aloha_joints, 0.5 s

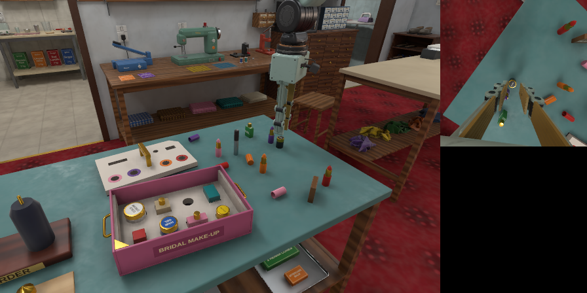R joints -12 54 95 1 31 -20, 844 171 89, -1 1 -100, -50 87 1, 35. Torso joints 235. Camera 228 739 478, 76 -41 -50, -47 -88 0
[-0.202, 0.943, 1.659, 0.024, 0.542, -0.344, 0.20, 0.235]

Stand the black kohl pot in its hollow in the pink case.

[-0.203, 0.954, 1.663, 0.001, 0.521, -0.324, 0.20, 0.235]
